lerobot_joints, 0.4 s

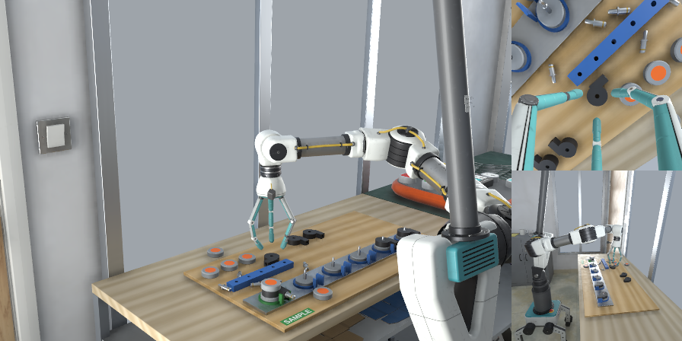R joints 121 19 -100 84 110 -90 41, 671 -20 68, -5 0 -100, 92 39 -5, 58, tips 0 -35 200, 31 18 200, -31 18 200. Torso joints 195. Base. Camera -555 967 742, 77 -58 -28, -60 -80 1
{"j1.pos": 120.7, "j2.pos": 18.5, "j3.pos": -99.9, "j4.pos": 84.4, "j5.pos": 110.4, "j6.pos": -89.6, "j7.pos": 41.1, "grip.pos": 33, "thumb_x.pos": 0.0, "thumb_y.pos": -34.5, "thumb_z.pos": 199.6, "index_x.pos": 30.9, "index_y.pos": 17.7, "index_z.pos": 199.7, "middle_x.pos": -31.3, "middle_y.pos": 18.2, "middle_z.pos": 199.9, "t1.pos": 195.1, "forward.pos": 0.0, "left.pos": 0.0, "turn_left.pos": 0.0}

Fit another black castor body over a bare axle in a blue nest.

{"j1.pos": 121.4, "j2.pos": 18.5, "j3.pos": -101.0, "j4.pos": 84.5, "j5.pos": 111.4, "j6.pos": -88.8, "j7.pos": 40.5, "grip.pos": 28, "thumb_x.pos": 0.0, "thumb_y.pos": -32.8, "thumb_z.pos": 199.8, "index_x.pos": 28.1, "index_y.pos": 16.0, "index_z.pos": 199.5, "middle_x.pos": -28.6, "middle_y.pos": 16.1, "middle_z.pos": 199.6, "t1.pos": 194.6, "forward.pos": 0.0, "left.pos": -0.1, "turn_left.pos": 0.0}
